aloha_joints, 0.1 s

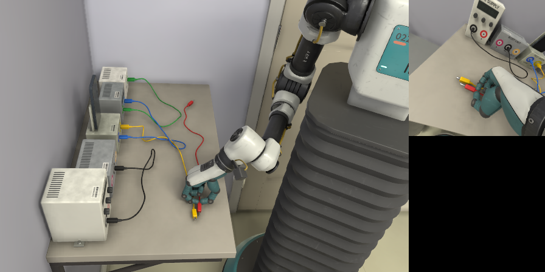R joints -29 8 114 -27 -64 83, 276 -340 -3, 19 9 -98, 40 -91 0, 0, tips 18 38 106, 19 54 107, 7 43 69, -10 40 61, -21 39 55. Torso joints 457. Base. Camera 869 -117 786, -71 -27 -65, -43 90 9
[-0.499, 0.137, 1.986, -0.474, -1.123, 1.444, 0.00, 0.018, 0.038, 0.106, 0.019, 0.054, 0.107, 0.007, 0.043, 0.069, -0.010, 0.040, 0.061, -0.021, 0.039, 0.055, 0.457, 0.000, 0.000, 0.000]

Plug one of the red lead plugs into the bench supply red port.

[-0.501, 0.140, 2.000, -0.470, -1.135, 1.439, 0.00, 0.018, 0.041, 0.105, 0.019, 0.052, 0.107, 0.007, 0.043, 0.066, -0.010, 0.040, 0.058, -0.021, 0.039, 0.053, 0.457, 0.000, 0.000, 0.000]
